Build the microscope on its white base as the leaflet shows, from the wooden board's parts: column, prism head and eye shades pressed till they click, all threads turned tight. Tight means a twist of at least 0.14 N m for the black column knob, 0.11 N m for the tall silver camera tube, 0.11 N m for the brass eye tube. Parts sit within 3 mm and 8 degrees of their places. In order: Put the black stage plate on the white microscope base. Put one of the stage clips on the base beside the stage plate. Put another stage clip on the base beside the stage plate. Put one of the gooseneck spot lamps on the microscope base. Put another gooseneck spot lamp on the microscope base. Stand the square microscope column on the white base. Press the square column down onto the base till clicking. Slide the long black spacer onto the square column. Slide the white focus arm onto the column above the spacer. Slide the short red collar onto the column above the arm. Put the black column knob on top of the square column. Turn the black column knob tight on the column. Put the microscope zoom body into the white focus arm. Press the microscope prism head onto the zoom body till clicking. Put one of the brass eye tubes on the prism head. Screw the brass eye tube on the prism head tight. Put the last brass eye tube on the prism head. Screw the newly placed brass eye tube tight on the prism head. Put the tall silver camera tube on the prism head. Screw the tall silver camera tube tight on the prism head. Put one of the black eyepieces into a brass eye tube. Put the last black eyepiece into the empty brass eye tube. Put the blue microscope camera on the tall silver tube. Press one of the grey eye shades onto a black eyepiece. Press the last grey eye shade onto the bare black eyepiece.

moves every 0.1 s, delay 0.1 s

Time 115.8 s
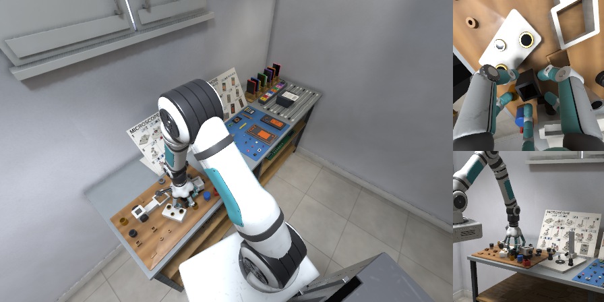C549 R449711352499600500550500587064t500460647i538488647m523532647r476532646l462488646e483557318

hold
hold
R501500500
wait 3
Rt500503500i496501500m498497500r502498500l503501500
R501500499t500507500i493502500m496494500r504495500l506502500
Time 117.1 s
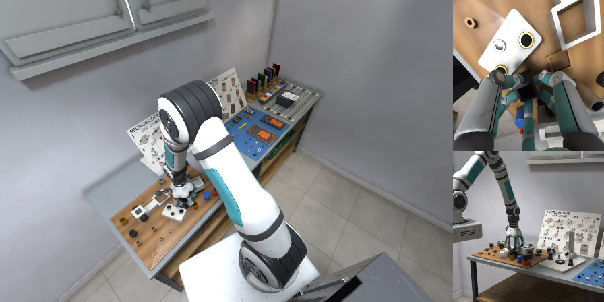C549 R449711352499600500550500587040t500472647i526492647m517524648r484522647l473492647e482558319

Rt500509496i488504495m491488494r506492495l512504494
Rt500517491i478507488m485479487r513482488l523507487
Rt500523488i472509482m481473481r517477483l530509481
Ri474507483r516478484
Ri475505484m481479483
R501498500t500520489m480484486r515477484l530508482
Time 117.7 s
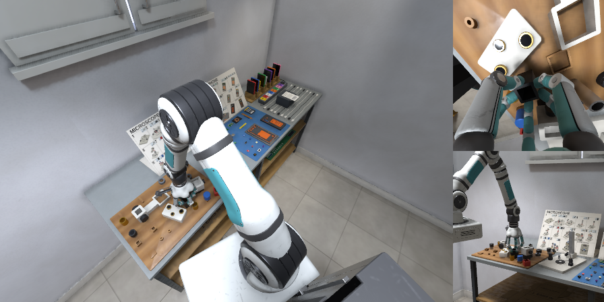C549 R449711352499600500550500587033t500475646i522495645m517516645r486520646l474492646e482558319

R501491500i475504486m479485486
R501483500
R501473500i475503486m479486486
R502466501
R504462508500501500500i475502486m478486486
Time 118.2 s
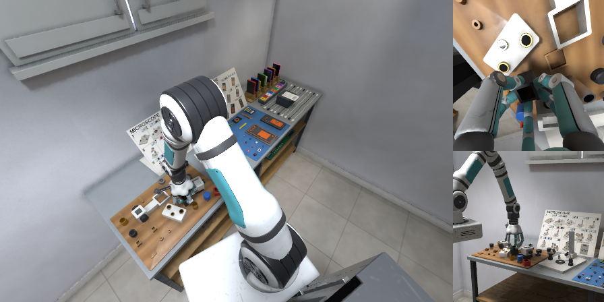C549 R449705352499600500550500587033t500475646i522495645m516517645r485520646l474492647e485554315

R506462517
R508463528500502500500i475501486m477487486
R509465535
R511468540500502500500
R512471542i475499486m477488486r517477483l531508481
